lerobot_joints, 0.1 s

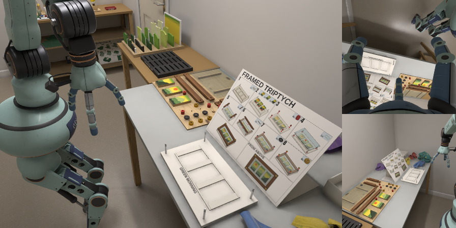R joints 56 7 108 7 61 -149, 238 -344 1090, 0 0 -100, 0 100 0, 142, tips 0 -82 147, 71 41 147, -71 41 147. Torso joints 275. Base. Camera 351 -916 1478, 14 80 -59, 98 -18 -1
{"j1.pos": 56.1, "j2.pos": 7.1, "j3.pos": 107.8, "j4.pos": 7.5, "j5.pos": 60.8, "j6.pos": -149.5, "grip.pos": 100, "thumb_x.pos": 0.0, "thumb_y.pos": -81.8, "thumb_z.pos": 146.7, "index_x.pos": 70.7, "index_y.pos": 40.7, "index_z.pos": 146.7, "middle_x.pos": -70.7, "middle_y.pos": 40.7, "middle_z.pos": 146.7, "t1.pos": 275.2, "forward.pos": 0.0, "left.pos": 0.0, "turn_left.pos": 0.0}

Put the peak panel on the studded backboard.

{"j1.pos": 56.1, "j2.pos": 7.2, "j3.pos": 107.7, "j4.pos": 7.5, "j5.pos": 60.8, "j6.pos": -149.5, "grip.pos": 100, "thumb_x.pos": 0.0, "thumb_y.pos": -81.8, "thumb_z.pos": 146.7, "index_x.pos": 70.7, "index_y.pos": 40.7, "index_z.pos": 146.8, "middle_x.pos": -70.7, "middle_y.pos": 40.7, "middle_z.pos": 146.8, "t1.pos": 275.2, "forward.pos": 19.6, "left.pos": -31.5, "turn_left.pos": 2.5}
